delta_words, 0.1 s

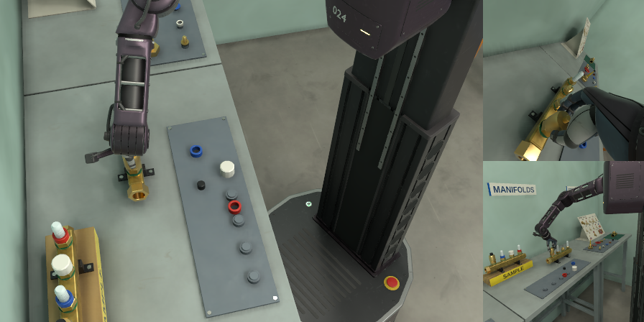R -232 1008 759, 1 100 0, -24 1 97, 28, tips 12 19 104, 20 59 105, 4 59 105, -8 36 47, -18 35 43. Base. Camera 1123, 0 80 60, 100 0 0

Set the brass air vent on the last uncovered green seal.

R down 2 ccw 1 close 14t500505499i500497499m500497499r500500500l500500500 B500500500
